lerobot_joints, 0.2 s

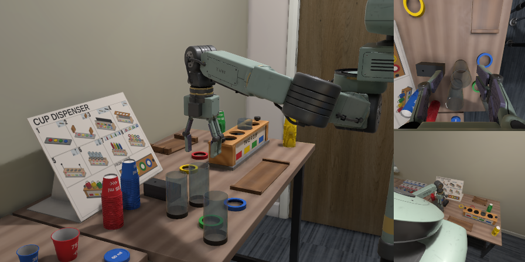R joints -86 103 76 116 72 97 60, 603 182 152, 0 0 -100, -100 4 0, 72. Torso joints 617. Base. Camera 125 1189 507, 42 -87 -26, -90 -44 -1
{"j1.pos": -85.9, "j2.pos": 102.6, "j3.pos": 75.6, "j4.pos": 115.8, "j5.pos": 72.0, "j6.pos": 96.9, "j7.pos": 59.8, "grip.pos": 60, "t1.pos": 617.1, "forward.pos": 0.0, "left.pos": 0.0, "turn_left.pos": 0.0}

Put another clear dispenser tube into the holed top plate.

{"j1.pos": -87.6, "j2.pos": 102.2, "j3.pos": 75.9, "j4.pos": 114.3, "j5.pos": 73.1, "j6.pos": 97.6, "j7.pos": 63.1, "grip.pos": 60, "t1.pos": 617.1, "forward.pos": 0.1, "left.pos": 0.0, "turn_left.pos": 0.0}
